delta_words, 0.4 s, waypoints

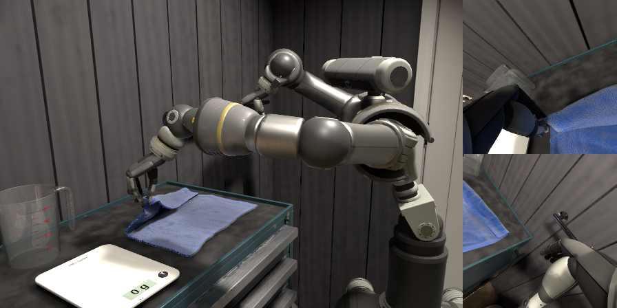R 54 191 1183, 0 100 0, -97 0 24, 81, tips 13 -10 103, 18 89 104, 3 90 105, -11 90 102, -24 88 86. L -205 300 831, 0 100 0, 100 0 6, 0, tips 10 -30 106, 15 -44 106, 2 -43 106, -10 -39 102, -23 -40 92. Camera 1353, -1 23 97, 100 2 0

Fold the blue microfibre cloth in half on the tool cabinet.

R down 1 L right 23 up 6 near 32 cw 16 close 1t504479492i501513495m501506497r500499500l500499500
